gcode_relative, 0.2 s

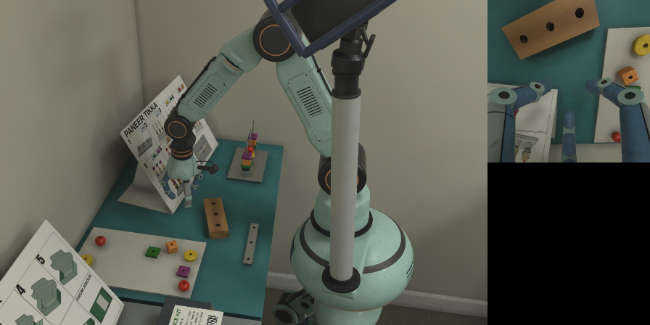R 390 83 105, 0 -1 -100, 30 95 -1, 51, tips 0 -34 147, 29 17 147, -29 17 146. Base. Camera -152 996 978, 30 -76 -58, -92 -39 4

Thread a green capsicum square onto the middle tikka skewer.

G91 G1 X4.8 Y46.2 Z-14.5 A-0.1 B0.0 C-0.5 S50.6
